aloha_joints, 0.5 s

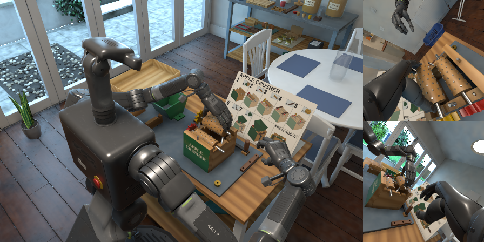R joints 10 59 4 101 124 -60 -61, 443 -302 238, 32 56 -77, 39 66 64, 35, tips 15 22 125, 24 72 125, 6 72 125, -10 40 67, -21 39 60. L joints 59 14 -47 91 67 -82 -37, 493 -29 193, 22 -1 -97, 0 100 -1, 96, tips 16 15 121, 22 -112 120, 4 -111 124, -13 -107 122, -29 -105 102. Torso joints 323. Base. Camera -295 -637 1035, 53 55 -65, 72 -69 0
[1.036, 0.249, -0.816, 1.592, 1.162, -1.432, -0.644, 1.00, 0.016, 0.015, 0.121, 0.022, -0.112, 0.120, 0.004, -0.111, 0.124, -0.013, -0.107, 0.122, -0.029, -0.105, 0.102, 0.167, 1.029, 0.076, 1.757, 2.165, -1.050, -1.061, 0.37, 0.015, 0.022, 0.125, 0.024, 0.072, 0.125, 0.006, 0.072, 0.125, -0.010, 0.040, 0.067, -0.021, 0.039, 0.060, 0.323, 0.000, 0.000, 0.000]

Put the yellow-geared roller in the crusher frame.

[1.005, 0.257, -0.836, 1.589, 1.133, -1.402, -0.665, 1.00, 0.013, 0.001, 0.123, 0.021, -0.094, 0.125, 0.004, -0.094, 0.126, -0.013, -0.107, 0.122, -0.028, -0.105, 0.102, 0.165, 1.030, 0.077, 1.759, 2.164, -1.048, -1.060, 0.37, 0.015, 0.021, 0.125, 0.024, 0.073, 0.125, 0.006, 0.072, 0.125, -0.010, 0.040, 0.066, -0.021, 0.039, 0.060, 0.323, 0.000, 0.000, 0.000]
